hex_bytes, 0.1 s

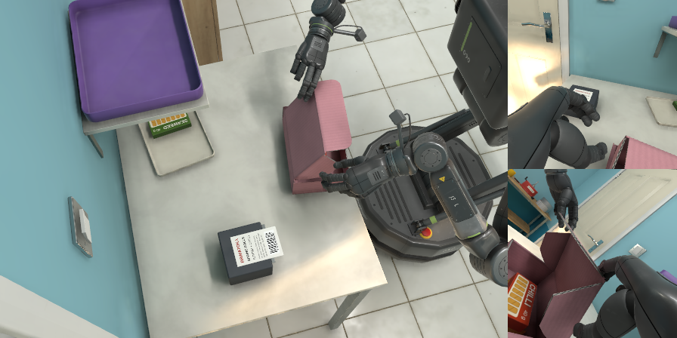R 114 1085 755, -35 75 -55, -10 -62 -78, 63, tips 15 8 124, 24 86 126, 7 86 125, -10 40 66, -21 39 60. L 165 1052 506, -58 71 40, 68 15 72, 32, tips 15 -24 125, 23 -71 126, 6 -71 125, -10 -40 66, -21 -39 59. Base. Camera 1249, -1 90 44, 100 2 0

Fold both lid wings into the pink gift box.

8207E580283481A8075968008008008008008008008008008008008008008008008A58568397496FD92FABA800800800800800800800800800800800800800800800800800800
